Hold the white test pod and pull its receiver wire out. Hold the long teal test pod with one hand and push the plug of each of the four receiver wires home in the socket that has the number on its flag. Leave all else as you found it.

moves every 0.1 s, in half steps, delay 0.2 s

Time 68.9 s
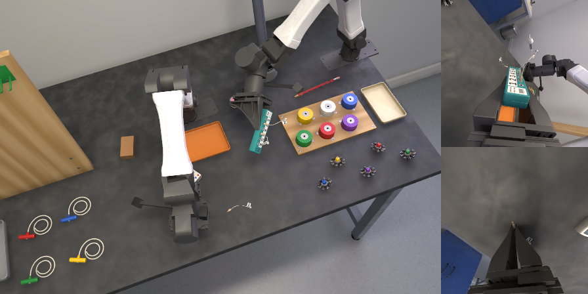C560 R454764337501600501501499600004 L511726392481533408443419483029

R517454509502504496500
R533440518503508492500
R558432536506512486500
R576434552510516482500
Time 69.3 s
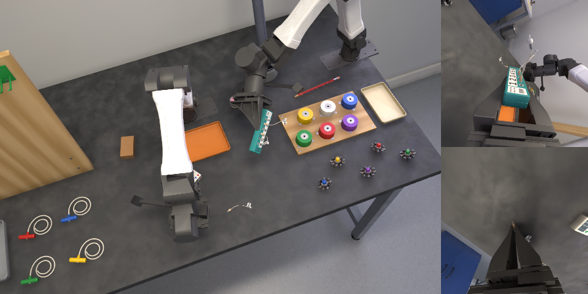C560 R454761339501600503502497600004 L511726392481533408443419483029

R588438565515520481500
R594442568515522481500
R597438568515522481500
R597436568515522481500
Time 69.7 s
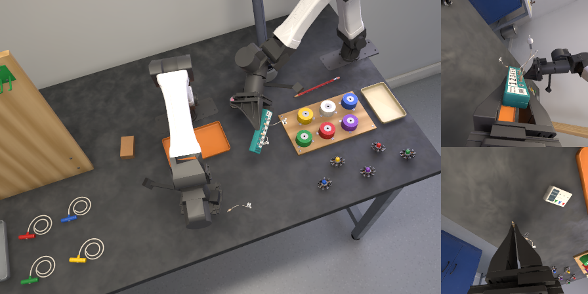C560 R467749347512599509511489599004 L511726392481533408443419483029

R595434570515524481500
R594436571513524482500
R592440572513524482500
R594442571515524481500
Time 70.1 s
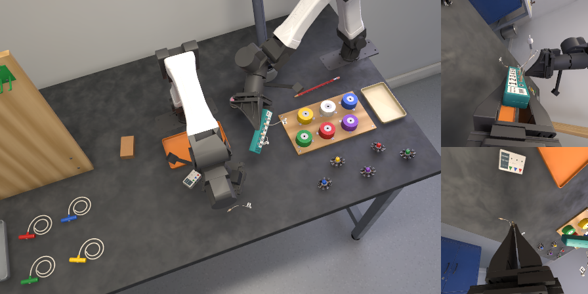C560 R485739360526595516523477595004 L511726392481533408443419483029

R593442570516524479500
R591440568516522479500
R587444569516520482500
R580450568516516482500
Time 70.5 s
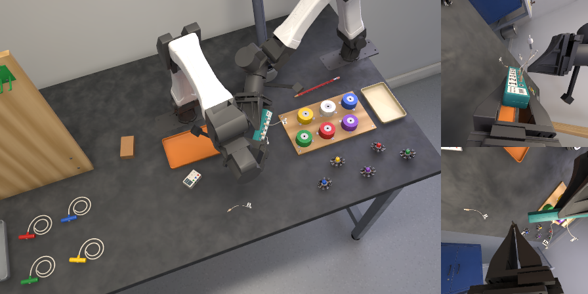C560 R502729373540589520534465587004 L511726392481533408443420483029

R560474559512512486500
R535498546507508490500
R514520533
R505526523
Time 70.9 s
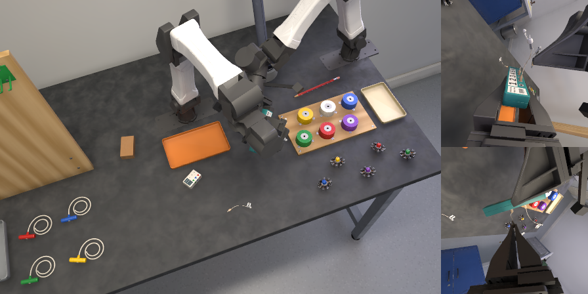C560 R517720384552582524539453579004 L511726392481533408443420483029

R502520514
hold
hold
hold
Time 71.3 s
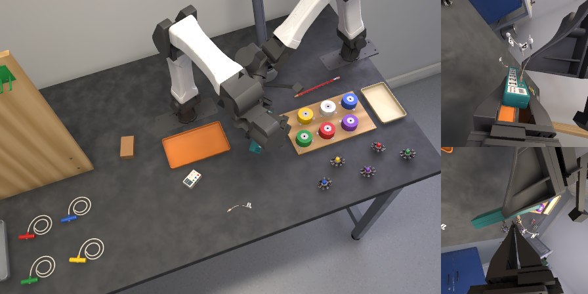C560 R518725389553581524540451578004 L511727392481533408443420483029

hold
hold
hold
hold
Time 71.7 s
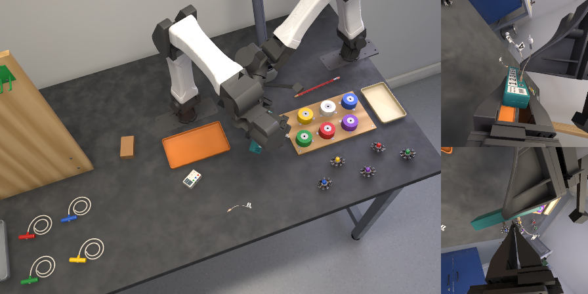C560 R518725389553581524540451578004 L511727392481533408443420483029

hold
hold
hold
hold
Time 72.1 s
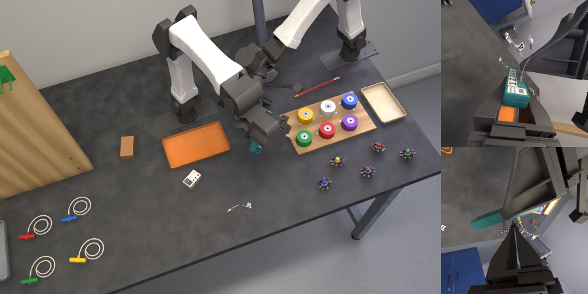C560 R518725389553581524540451578004 L511727392481533408443420483029

R497498503499500499500
R493500501
R493502501496500498500
R494502500
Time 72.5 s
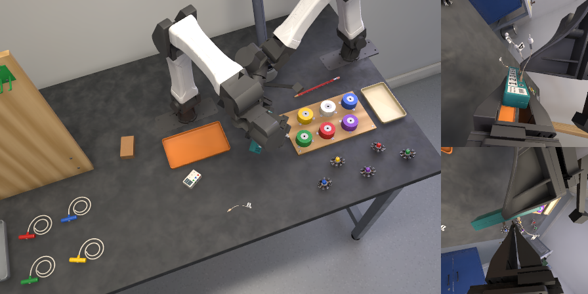C560 R518725389553581524540451578004 L511727392481533408443420483029

R496502498
hold
hold
hold
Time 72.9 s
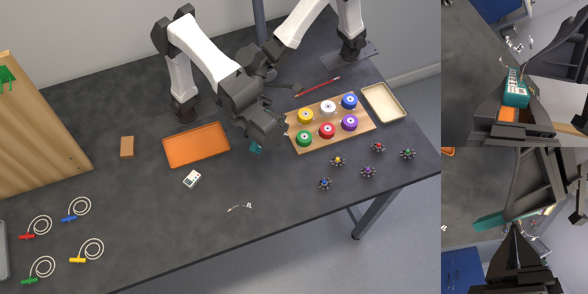C560 R517725389553581523540452578004 L511727392481533408443420483029

hold
hold
R491502505501500504500 L506494497497496500500
R487504512505500509500 L511490495496494501500
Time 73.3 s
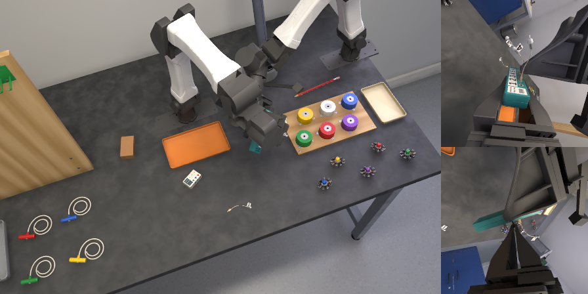C560 R517725389553581523540452578004 L511727392481533408443420483029

R481506515507500510500 L513486496493492501500
R477508516508502512500 L517482495493490501500
R476510512507502513500 L521482494493488501500
R474512510505500514500 L526482492493486501500
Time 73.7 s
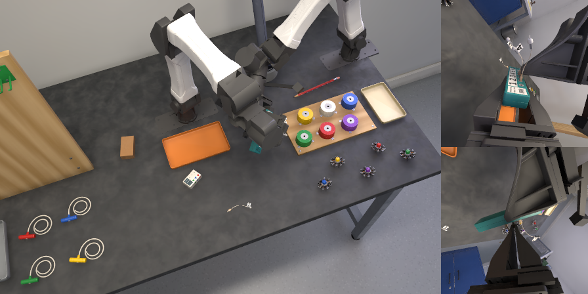C560 R516725390552582523540452578004 L512727392482533407443420482029

R470512509504500516500 L530480491492484500500
R466514510504500519500 L536478491492482500500
R455518520509500522500 L546470487489478502500
R445520532515500527500 L556462483486472502500
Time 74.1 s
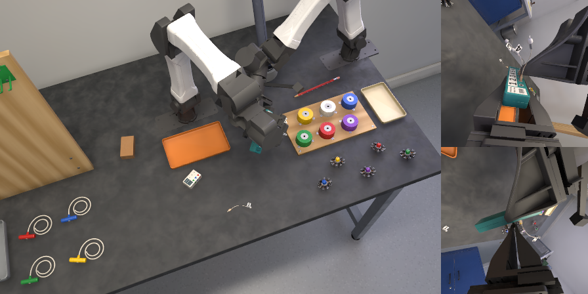C560 R516726390552583523541453578004 L512727392482533407443420482029

R431520549522500535500 L567450478483466505500
R417518564530500541500 L582438473479460506500
R407516576537500548500 L594428469474452508500
R398516587542498554500 L606420467473448509500
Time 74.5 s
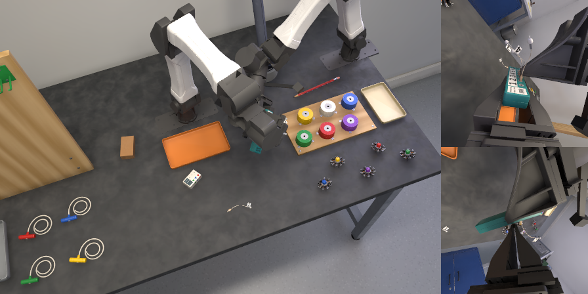C560 R515726390551583524541452578004 L512726391483533407443420482029

R397516589 L609418467471446510500
R397514589
R397516589542498554500
R397516589
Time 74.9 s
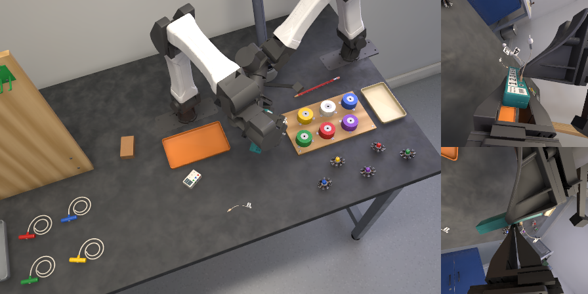C560 R515726390551583524541452577004 L513726391484533407443420482029

hold
hold
hold
hold
